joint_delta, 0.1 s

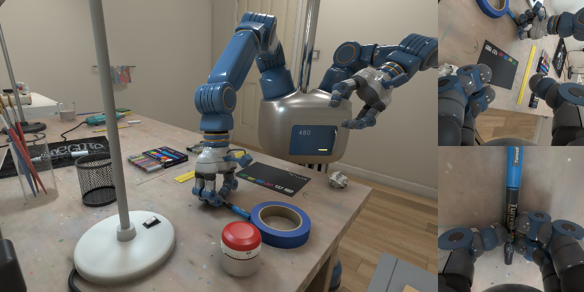R joints 11 69 -31 55 24 43 8, 625 -394 16, 21 3 -98, 70 -70 13, 6, tips 0 -15 108, 15 13 110, -15 14 110. L joints 31 76 71 96 112 -39 -42, 540 -91 199, 17 -76 -62, -16 -65 75, 40, tips 0 32 115, 15 -30 118, -15 -30 117. Torso joints 147. Camera 1102 -403 304, -94 2 -33, 2 100 2

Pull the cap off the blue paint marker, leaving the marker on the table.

R499493501508500498497494t500502499i500498498m500498499 L500500500500500500500501t500500500i500500500m500500500
